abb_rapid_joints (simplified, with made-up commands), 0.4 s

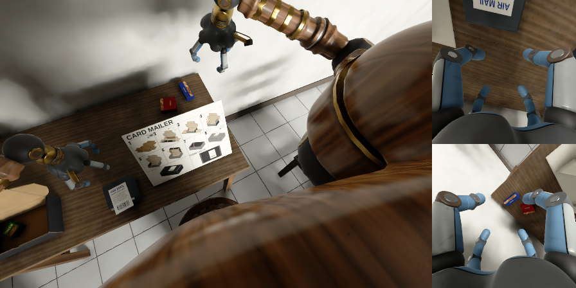R joints 65 70 -78 125 60 -98 -37, 659 -321 1167, 37 -3 -93, 5 100 -1, 112, tips 0 -66 179, 66 0 179, 0 66 179, -66 0 179. L joints 76 70 -109 122 59 -80 18, 545 328 942, 12 -5 -99, -83 54 -12, 115, tips 0 67 179, 67 0 179, 0 -67 179, -67 0 179. Torso joints 461. Base. Camera 90 -28 1683, 37 -20 -91, -47 -88 0
T_ROB_R: MoveAbsJ [65.3,70.3,-78.4,124.5,60.4,-98.4,-36.8], v10, fine, tool0;
T_ROB_R: g_MoveTo 112.4;
T_ROB_R: Set_thumb [0.0,-66.1,178.9];
T_ROB_R: Set_index [66.0,0.1,178.7];
T_ROB_R: Set_middle [0.4,65.9,178.7];
T_ROB_R: Set_ring [-65.8,-0.5,179.0];
T_ROB_L: MoveAbsJ [76.2,69.7,-108.7,122.3,59.3,-79.5,17.7], v10, fine, tool0;
T_ROB_L: g_MoveTo 115.1;
T_ROB_L: Set_thumb [0.0,67.3,179.1];
T_ROB_L: Set_index [67.1,-0.1,178.5];
T_ROB_L: Set_middle [0.4,-67.4,178.5];
T_ROB_L: Set_ring [-67.0,0.1,178.8];
Set_torso [461.0];
Set_base [0.0,0.0,0.0];

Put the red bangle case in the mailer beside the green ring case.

T_ROB_R: MoveAbsJ [65.4,70.3,-78.3,124.6,60.4,-98.4,-36.8], v10, fine, tool0;
T_ROB_R: g_MoveTo 112.8;
T_ROB_R: Set_thumb [0.0,-66.2,178.9];
T_ROB_R: Set_index [66.3,0.1,178.7];
T_ROB_R: Set_middle [0.4,66.2,178.7];
T_ROB_R: Set_ring [-66.1,-0.5,179.0];
T_ROB_L: MoveAbsJ [63.3,67.3,-101.7,110.6,61.3,-81.0,23.2], v300, fine, tool0;
T_ROB_L: Set_thumb [0.0,67.7,179.1];
T_ROB_L: Set_index [67.4,-0.1,178.5];
T_ROB_L: Set_middle [0.4,-67.8,178.6];
T_ROB_L: Set_ring [-67.7,0.1,178.8];
Set_base [0.0,-0.1,0.0];
